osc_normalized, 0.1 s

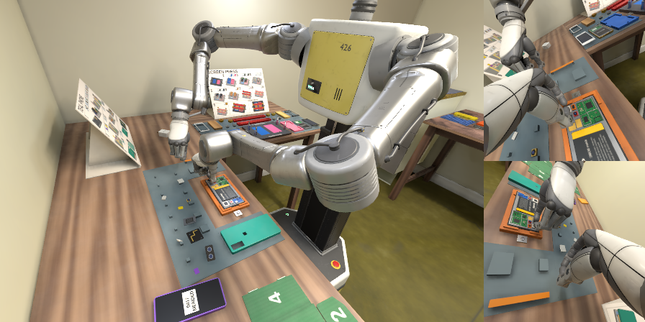R 546 -239 53, 0 0 -100, 50 87 0, 0, tips 19 44 122, 20 57 123, 7 47 73, -11 45 65. L 493 -107 33, -14 -3 -99, -12 99 -1, 0, tips 18 -41 123, 19 -61 124, 6 -47 80, -11 -43 71. Base. Camera 744 495 528, -45 -71 -54, -86 50 7

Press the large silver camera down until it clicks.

[0.000, 0.000, 0.000, 0.000, 0.000, 0.000, 1.00, 0.000, 0.000, 0.000, 0.000, 0.000, 0.000, 0.000, 0.000, 0.000, 0.000, 0.000, 0.000, 0.000, -0.003, -0.014, 0.000, 0.000, 0.000, 0.99, 0.000, 0.000, 0.000, 0.001, 0.010, 0.000, 0.000, 0.000, 0.000, 0.000, 0.000, 0.000, 0.000, 0.000, 0.000]
